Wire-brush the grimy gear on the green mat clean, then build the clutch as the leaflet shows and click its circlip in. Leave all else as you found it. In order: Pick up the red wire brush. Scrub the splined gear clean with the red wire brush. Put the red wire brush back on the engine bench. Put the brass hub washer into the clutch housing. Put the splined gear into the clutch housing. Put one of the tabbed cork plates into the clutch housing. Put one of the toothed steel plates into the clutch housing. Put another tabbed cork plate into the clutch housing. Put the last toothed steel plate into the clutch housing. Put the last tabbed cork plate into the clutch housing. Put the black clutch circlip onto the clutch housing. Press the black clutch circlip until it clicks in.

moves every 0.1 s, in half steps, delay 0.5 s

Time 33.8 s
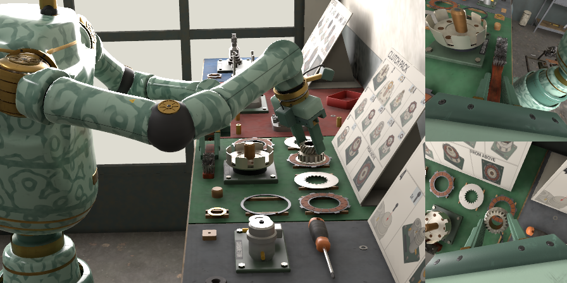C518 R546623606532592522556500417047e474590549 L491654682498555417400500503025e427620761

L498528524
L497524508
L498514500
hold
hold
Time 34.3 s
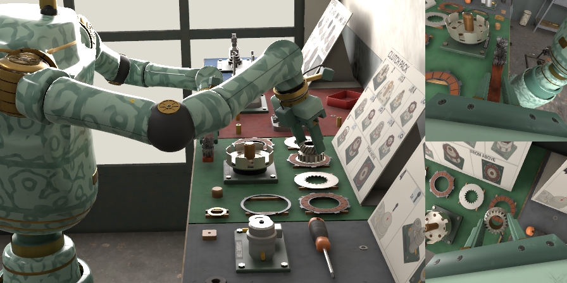C518 R546623606532592522556500417047e474590549 L491649698498555417400500502025e423613767

hold
L498498500500500500531
hold
hold
hold
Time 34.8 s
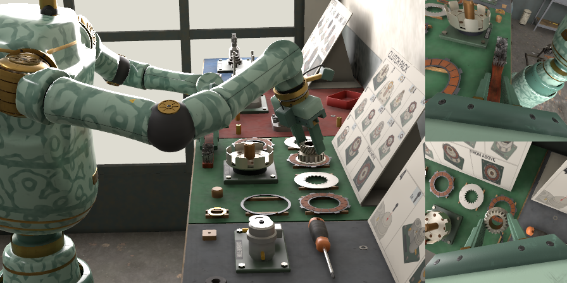C518 R546623606532592522556500417047e474590549 L491654699498555417400500502025e423614766

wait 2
L500454500e499488506
L500408498
L500396490
L498412475502496502500
L502444448505486505500
L504474420511474508500
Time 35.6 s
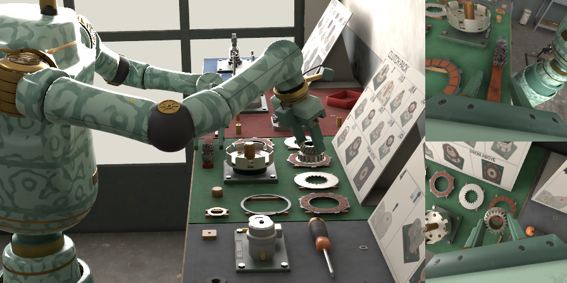C518 R546623606532592522556500417047e474590549 L491653699498555417400500502056e423613767

L505494402513468508500
L506500396513466508500
L506502392513466508500e558548450
L506502392513466508500e570548436
L506502392513466508500e580540423
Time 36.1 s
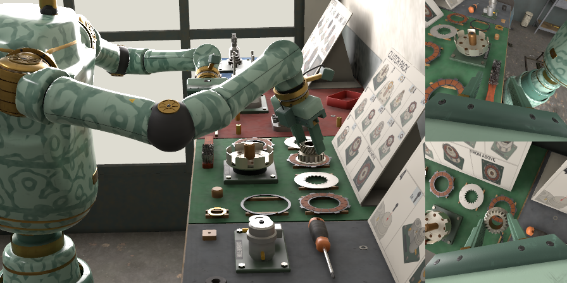C518 R546623606532592522556500417047e474590549 L492632691503559419400497495056e427609768

L504502393515466506500e586530412
L504502393515466506500
L504502393515466508500
L504502393515466508500e595478391
L502502393515466508500e601442394
